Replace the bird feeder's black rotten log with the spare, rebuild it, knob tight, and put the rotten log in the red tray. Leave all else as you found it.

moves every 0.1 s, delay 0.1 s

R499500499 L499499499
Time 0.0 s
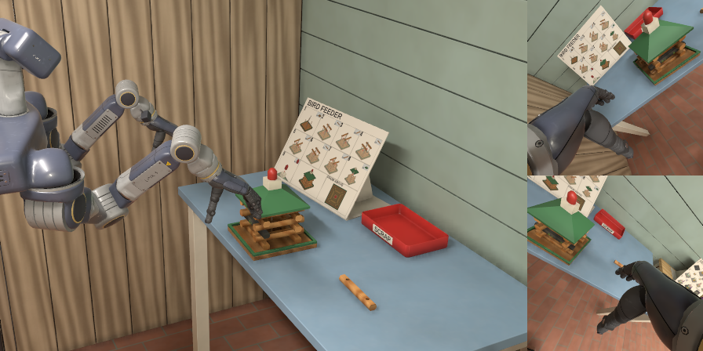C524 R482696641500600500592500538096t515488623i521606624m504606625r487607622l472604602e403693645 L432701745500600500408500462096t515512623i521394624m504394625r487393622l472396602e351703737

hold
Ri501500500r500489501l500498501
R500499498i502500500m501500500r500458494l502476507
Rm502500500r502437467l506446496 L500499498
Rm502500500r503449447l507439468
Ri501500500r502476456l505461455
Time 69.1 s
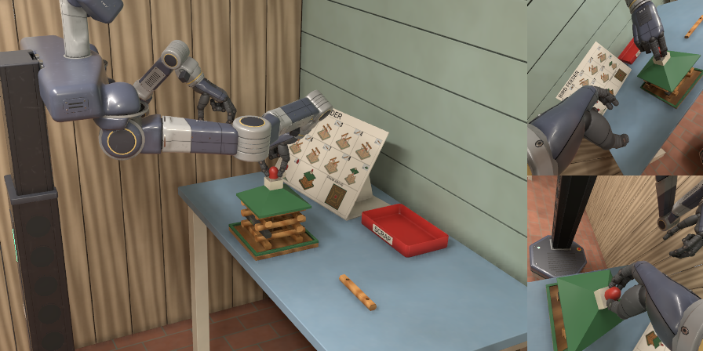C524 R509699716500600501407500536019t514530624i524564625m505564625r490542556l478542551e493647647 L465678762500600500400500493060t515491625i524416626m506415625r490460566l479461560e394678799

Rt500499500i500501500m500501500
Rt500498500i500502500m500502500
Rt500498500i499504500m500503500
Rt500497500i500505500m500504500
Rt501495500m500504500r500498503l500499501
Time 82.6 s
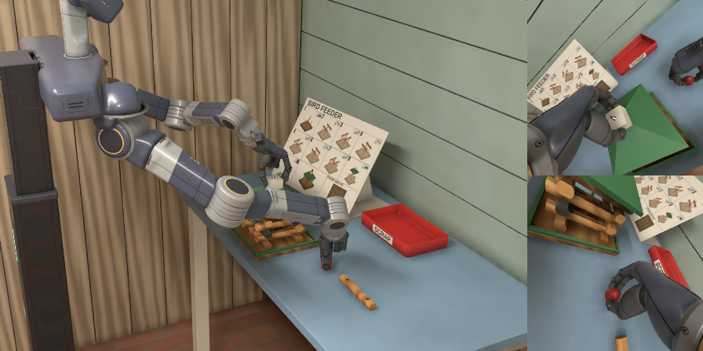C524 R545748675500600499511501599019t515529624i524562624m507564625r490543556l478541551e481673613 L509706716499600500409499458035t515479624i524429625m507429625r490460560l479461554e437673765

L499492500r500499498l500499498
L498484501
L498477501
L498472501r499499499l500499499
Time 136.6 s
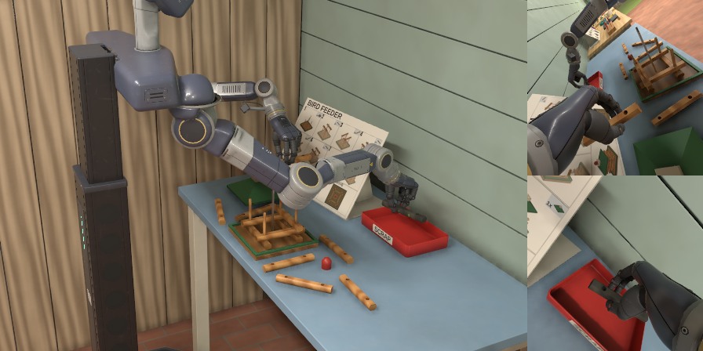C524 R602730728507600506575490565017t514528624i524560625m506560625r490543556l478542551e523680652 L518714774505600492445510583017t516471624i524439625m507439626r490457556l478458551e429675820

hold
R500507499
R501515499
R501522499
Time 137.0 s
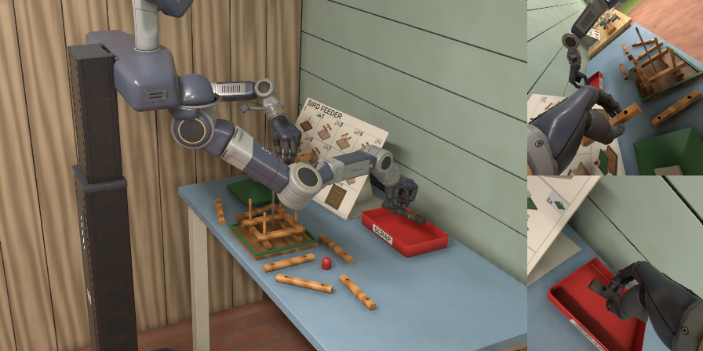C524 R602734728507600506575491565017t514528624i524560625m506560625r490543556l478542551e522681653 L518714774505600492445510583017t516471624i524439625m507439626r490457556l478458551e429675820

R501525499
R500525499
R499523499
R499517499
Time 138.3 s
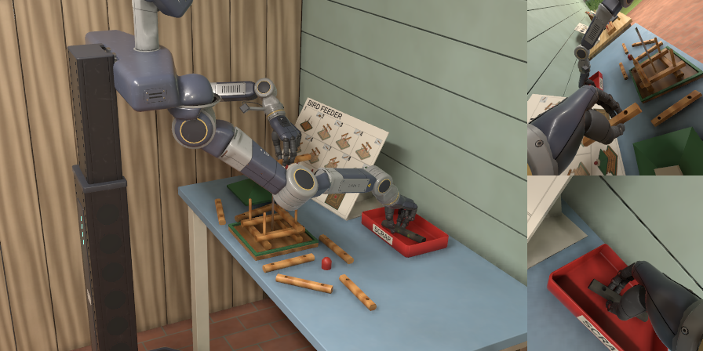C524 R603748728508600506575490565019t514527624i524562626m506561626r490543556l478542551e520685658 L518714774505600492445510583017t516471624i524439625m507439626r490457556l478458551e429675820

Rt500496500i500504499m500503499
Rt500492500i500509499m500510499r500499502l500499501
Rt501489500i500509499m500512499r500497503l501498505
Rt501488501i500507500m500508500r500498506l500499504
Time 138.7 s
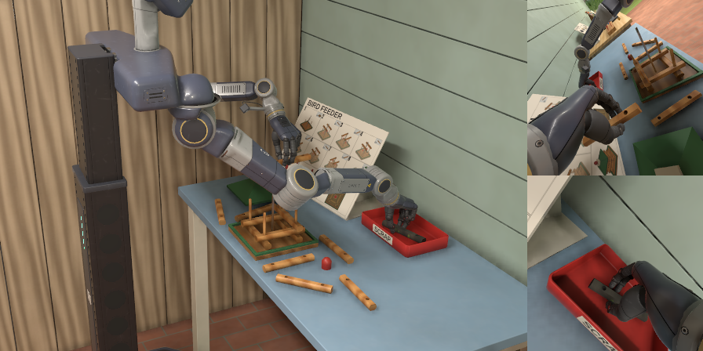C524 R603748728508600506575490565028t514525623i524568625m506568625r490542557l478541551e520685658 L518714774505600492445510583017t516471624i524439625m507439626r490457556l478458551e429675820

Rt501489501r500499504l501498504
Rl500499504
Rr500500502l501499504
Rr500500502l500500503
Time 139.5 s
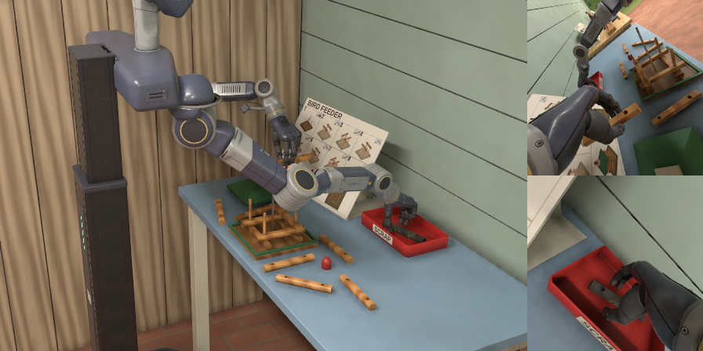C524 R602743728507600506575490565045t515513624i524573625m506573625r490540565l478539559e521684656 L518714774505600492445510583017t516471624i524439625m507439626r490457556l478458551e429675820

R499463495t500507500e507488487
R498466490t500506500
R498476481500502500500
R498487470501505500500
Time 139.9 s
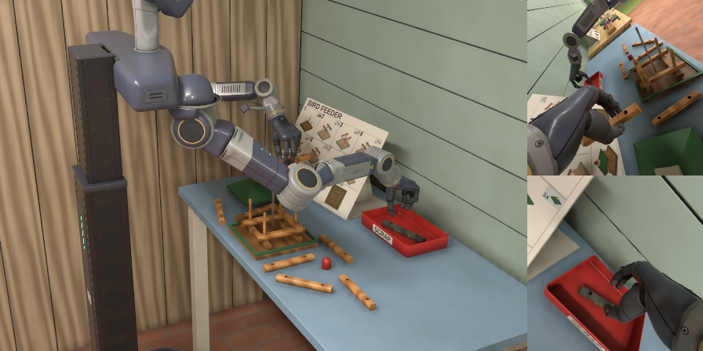C524 R602729723508599506576490564038t515520624i524573625m506573625r490540566l478539559e522681649 L518714774505600492445510583017t516471624i524439625m507439626r490457556l478458551e429675820

R496497459500506501500
R496502451500507500500
R496504447500507500500e483509469
R496504446500507501500e482507470
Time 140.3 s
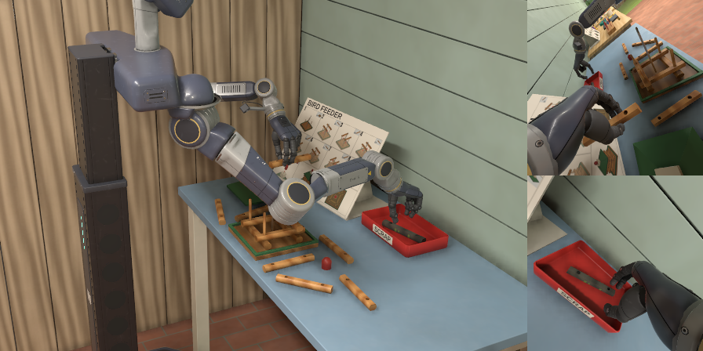C524 R601729706509599506582490557038t515520624i524573625m506573625r490540566l478539559e517685639 L518714774505600492445510583017t516471624i524439625m507439626r490457556l478458551e429675820

R496504446500507500500e481508474
R496505446500507500500e479509477
R496504447500507500500e481507480
R496504450500507500500e483505482
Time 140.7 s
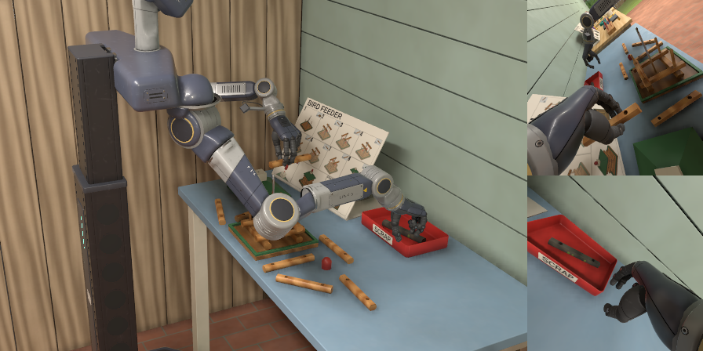C524 R600731682509599505587490547038t515520624i524573625m506573625r490540566l478539559e508689626 L518714774505600492445510583017t516471624i524439625m507439626r490457556l478458551e429675820

R497503459500506500500
R498502471500504501500
R498501483
R499500493499501500500
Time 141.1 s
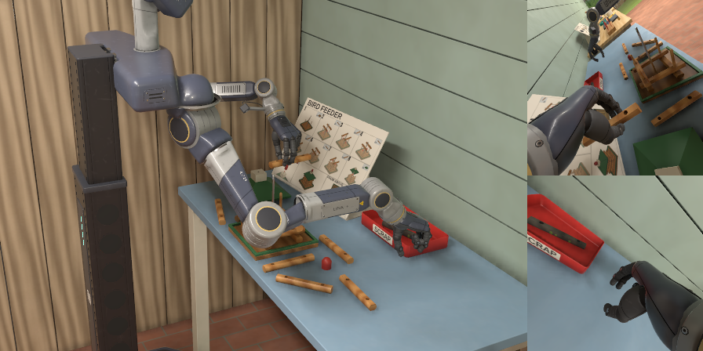C524 R599733665509600505591490541038t515520624i524573625m506573625r490540566l478539559e501691619 L518714774505600492445510583017t516471624i524439625m507439626r490457556l478458551e429675820

hold
hold
hold
B496500500
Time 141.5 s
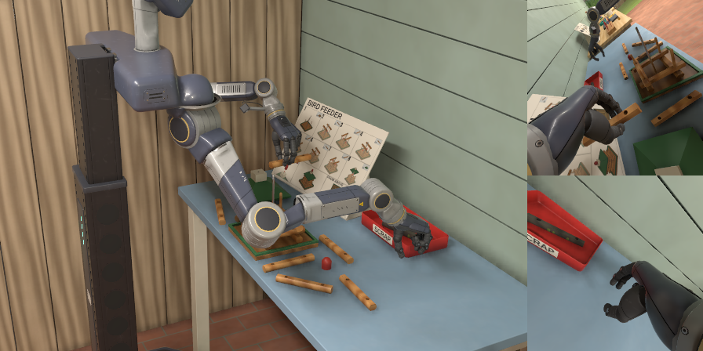C524 R599733665509600504591490540038t515520624i524573625m506573625r490540566l478539559e501691619 L518714774505600492445510583017t516471624i524439625m507439626r490457556l478458551e429675820

B486500500
B471500500
R495496498 B458500500
B448500499
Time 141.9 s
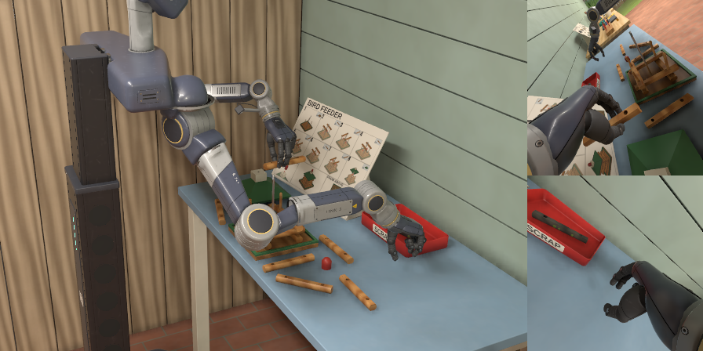C524 R593734662508600504591491540038t515520624i524573625m506573625r490540566l478539559e495691616 L511714771504600491445510583017t516471624i524439625m507439626r490457556l478458551e423675817

B443500499
B443499499
B448499500
B456500500
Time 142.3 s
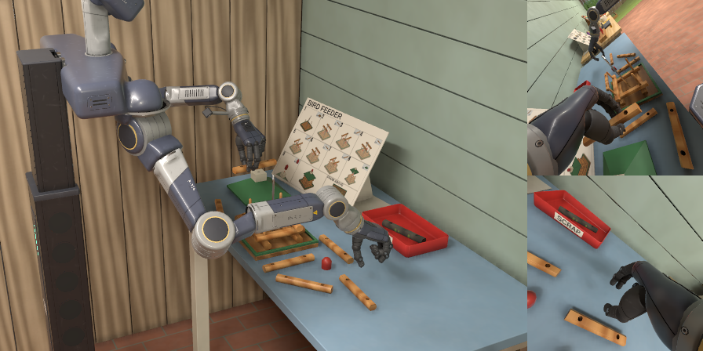C524 R568732651509599504591490540038t515520624i524573625m506573625r490540566l478539559e473691606 L487713760505600492445510583017t516471624i524439625m507439626r490457556l478458551e402675807

B468500500
B483500500
hold
hold
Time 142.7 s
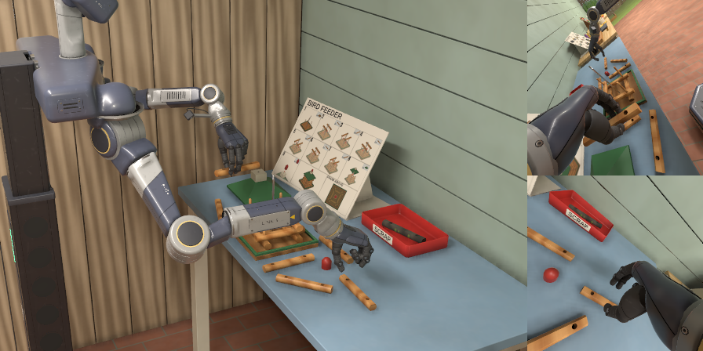C524 R558732646510599504591490540038t515520624i524573625m506573625r490540566l478539559e460691601 L476713755505600492445510583017t516471624i524439625m507439626r490457556l478458551e389675801

hold
hold
hold
hold
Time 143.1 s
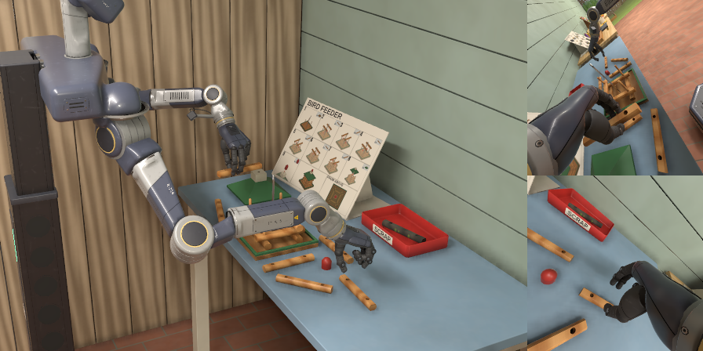C524 R559733646509600504591490540038t515520624i524573625m506573625r490540566l478539559e460691601 L478714755505600492445510583017t516471624i524439625m507439626r490457556l478458551e389675802

hold
hold
hold
hold
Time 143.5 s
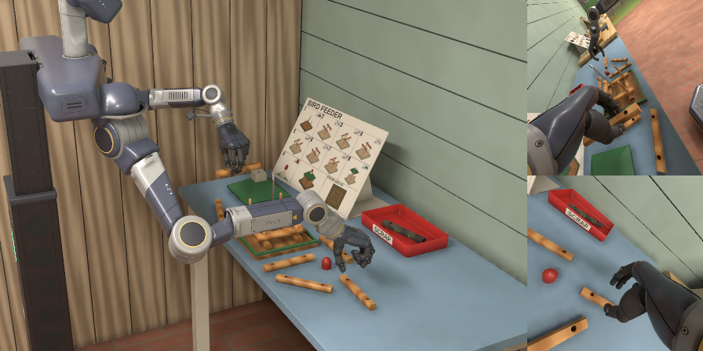C524 R559733647509600504591490540038t515520624i524573625m506573625r490540566l478539559e460691601 L478714755505600492445510583017t516471624i524439625m507439626r490457556l478458551e389675801

R500502500
R501507501
R501515501
R500520500
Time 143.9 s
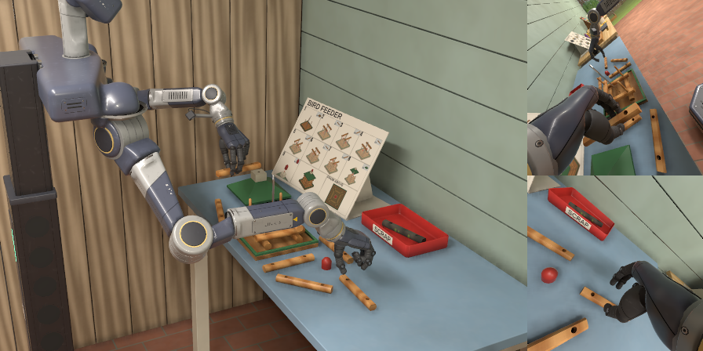C524 R559735647509600504591490540038t515520624i524573625m506573625r490540566l478539559e460691601 L477714755505600492445510583017t516471624i524439625m507439626r490457556l478458551e389675801

R499518500
R499513500
R499506500
hold
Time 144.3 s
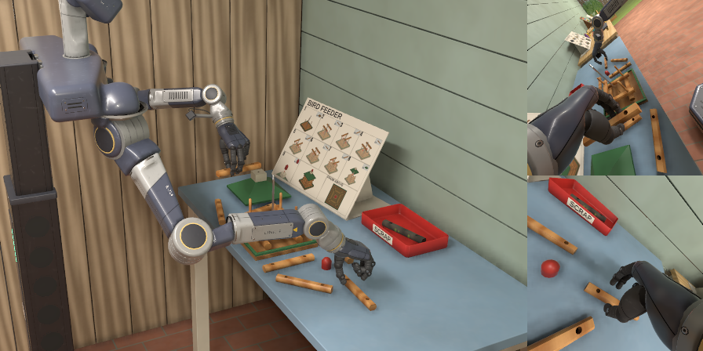C524 R560743647509600504591490540038t515520624i524573625m506573625r490540566l478539559e459694603 L477714755505600492445510583017t516471624i524439625m507439626r490457556l478458551e389675801

hold
R499506501t500504500i500496500m500496500
R499512501t500505500m500495500
R499514501i500496500m500495500
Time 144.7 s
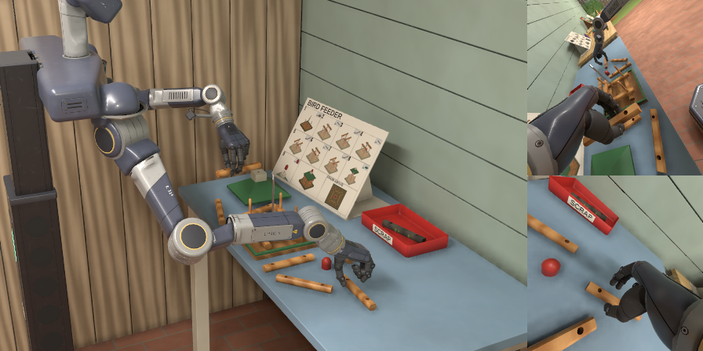C524 R560745647509600504591490540034t515522624i524571625m506571625r490540566l478539559e459694604 L477714755505600492445510583017t516471624i524439625m507439626r490457556l478458551e389675801

R500511500t500504500i500496500m500495500
R500506500t500504500i500496500m500495500
R499501500t500504500i500496500m500495500
Rt500505500i500495500m500495500
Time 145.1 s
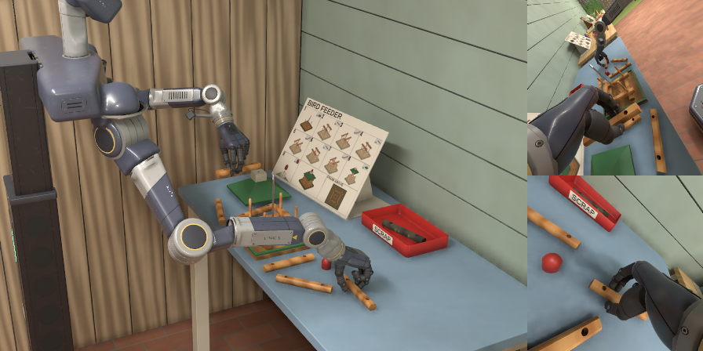C524 R560748647509600504591490540025t515526625i524566625m506565625r490540566l478539559e459695605 L477714755505600492445510583017t516471624i524439625m507439626r490457556l478458551e389675801

Rt500505500i500496500m500495500
Rt500503500i500495500m500499500
Rt500501500i500495500m500501500
Rt500507498i499498499m500497498
Rt501516496i499495498m500493497r500500498l501500498
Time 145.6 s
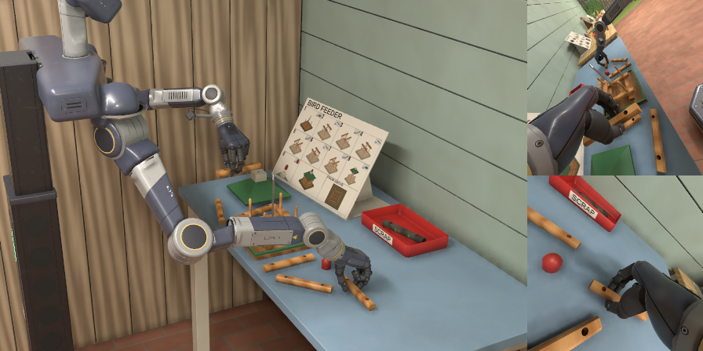C524 R560748647509600504591490540019t515528625i524561626m506562625r490540566l478539559e459695605 L477714755505600492445510583017t516471624i524439625m507439626r490457556l478458551e389675801

Rt502524493i498492497m500489496r500500497
R499500500t502524492i498490496l501501497
R499493500m499489496r500500497
R498483499i499489496r500500497l501500498e501495494
R494470494500499499500l500500498e497493488 Lt502480493i498511496
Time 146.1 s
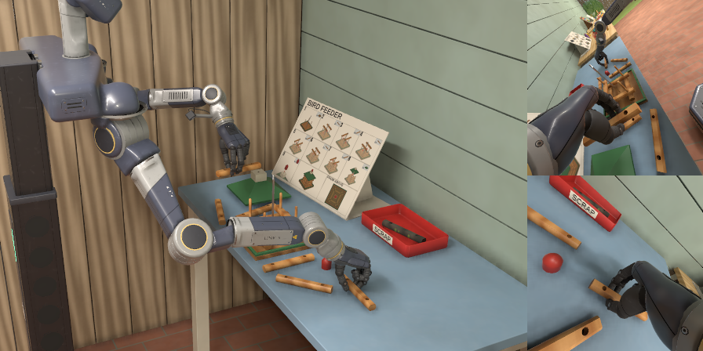C524 R560748647509600504591491540017t516530624i523562625m507562625r490540563l479540556e459695605 L477714755505600492445510583017t516471624i524439625m507439626r490457556l478458551e389675801

R488462489r500500497l500500498e493494484
R482457485e489495482
R478456482r500501497l500501498e487495481
R476457483e487494482
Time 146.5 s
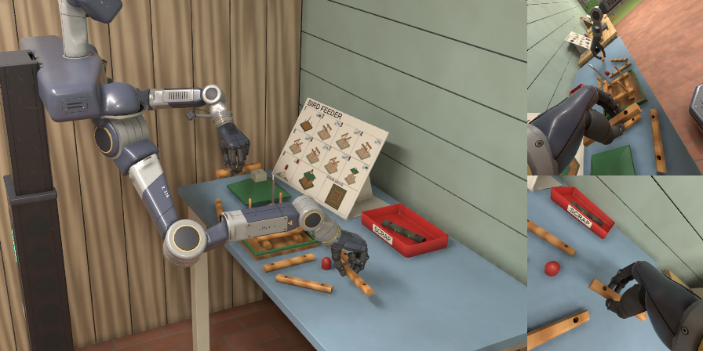C524 R555733643510599504591489541017t516530625i524561625m506562625r490540559l479540554e456693598 L477714755505600492445510583017t516471624i524439625m507439626r490457556l478458551e389675801

R474460488e488494485
R472467498m499488495r500501498l500501498
R470476508
R466486521
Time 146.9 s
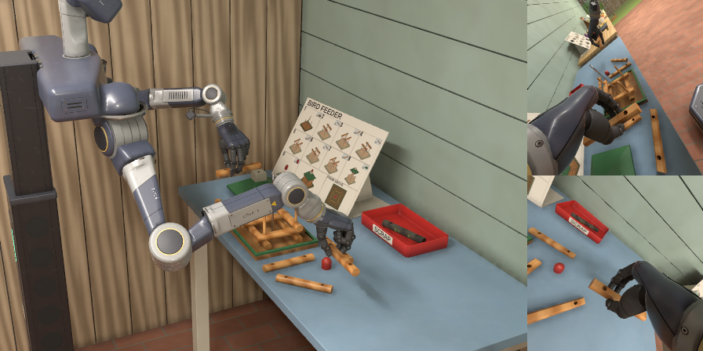C524 R543715639510599504591489541017t516530625i524561625m506561625r490541557l478541551e448692592 L477714755505600492445510583017t516471624i524439625m507440626r490457556l478458551e389675801

R463493532r499502499
R463497537e492511507
R463499539e495510508
R463500539
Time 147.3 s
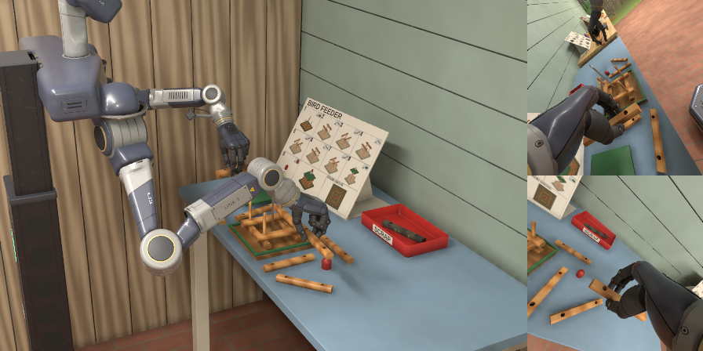C524 R529712650510599504591489541017t516530625i524561625m506561625r490543556l478542551e444696594 L477714755505600492445510583017t516471624i524439625m507439626r490457556l478458551e389675801

R463500539
R463499539500499501500
R462499539e503509516
R462500539e505508517
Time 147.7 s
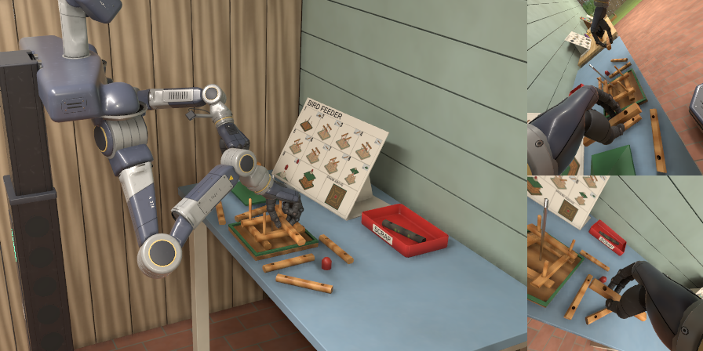C524 R511712669509599504591490541017t516530625i524561625m506561625r490543556l478542551e443702602 L477714755505600492445510583017t516471624i524439625m507440626r490457556l478458551e389675801

R463500538e508508519
R463500538e511507522
R463500538e514506525
R465500538e516505528
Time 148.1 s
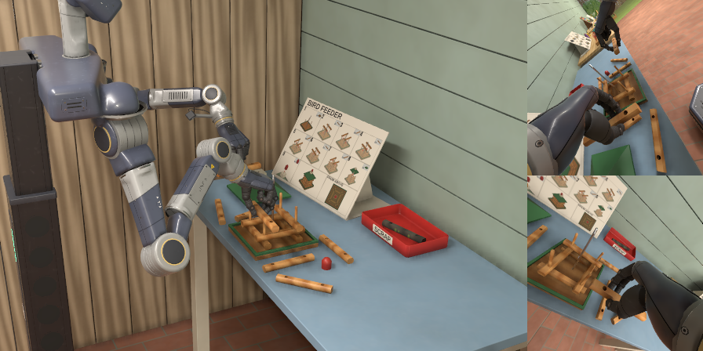C524 R497712684509599504591490541017t516530625i524561625m506561625r490543556l478542551e445705608 L477714755505600492445510583017t516471624i524439625m507439626r490457556l478458551e389675801

R469500537e518503530
R479500534e520500530
R492500532500499500500e522496527
R509499531e525491524
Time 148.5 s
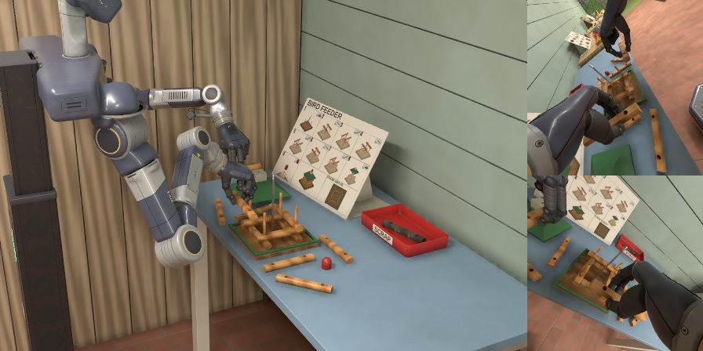C524 R484712702509599504590490541017t516530625i524561625m506561625r490543556l478542551e455706624 L477714755505600492445510583017t516471624i524439625m507440626r490457556l478458551e389675801

R521500529e525488522
R522503524e518490516
R518506518e510493510
R511510510e502499503
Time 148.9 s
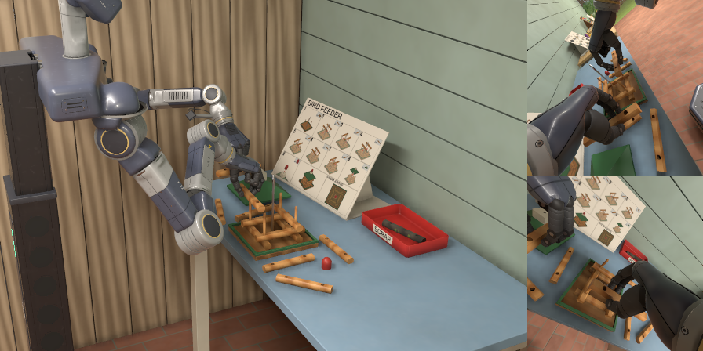C524 R492713714509600503590490542017t516530625i524561625m506561625r490543556l478542551e464701632 L477714756505600492445510583017t516471624i524439625m507439626r490457556l478458551e389675801

R505512504e496503498
R501509500e496503497
hold
hold
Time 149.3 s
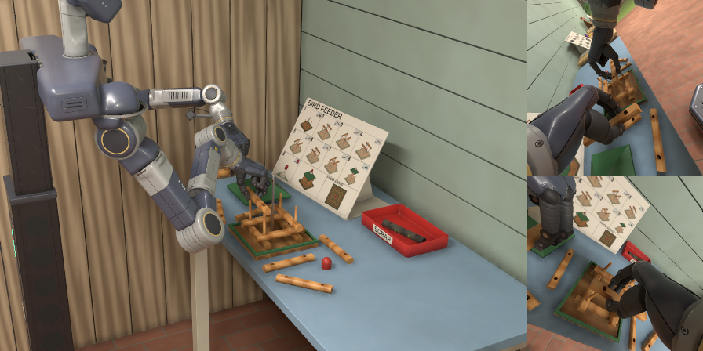C524 R494717717509600504590490542017t516530625i524561625m506561625r490543556l478542551e462702632 L477714755505600492445510583017t516471624i524439625m507439626r490457556l478458551e389675801

hold
R500500500498500500500
R500502500497500500500
R500503500497500500500
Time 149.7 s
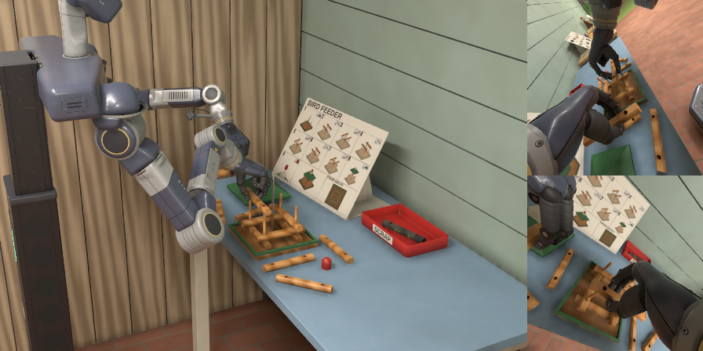C524 R494718717509600502590491542017t516530625i524561625m506561625r490543556l478542551e463702633 L477714755505600492445510583017t516471624i524439625m507439626r490457556l478458551e389675801

R500504499
R500505499
R499507499
R499510499
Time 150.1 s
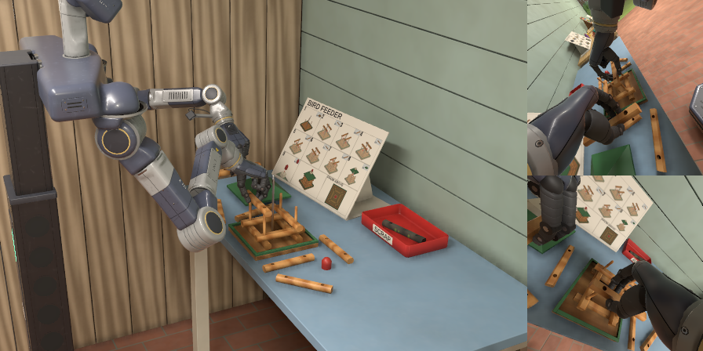C524 R495720717509600500590492542017t516530625i524561625m506561625r490543556l478542551e463702632 L477714756505600492445510583017t516471624i524439625m507440626r490457556l478458551e389675801

R499514499
R499518499
R499521499
R499523499e490506494
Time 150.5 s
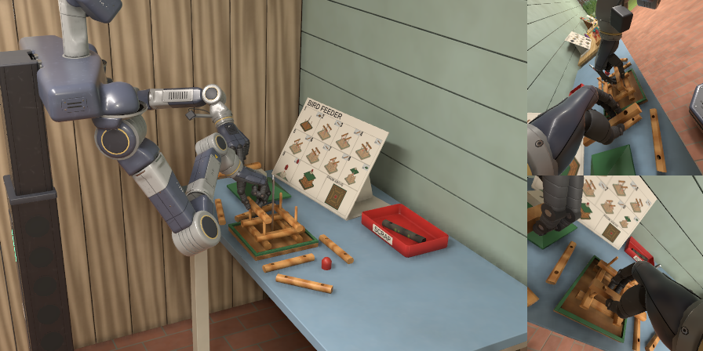C524 R494727717509600500590492542017t516530625i524561625m506561625r490543556l478542551e458705631 L477714755505600492445510583017t516471624i524439625m507439626r490457556l478458551e389675801

R499521499e492504495
R500516499e493504496
R499511500e495503498
R499506499e498501499
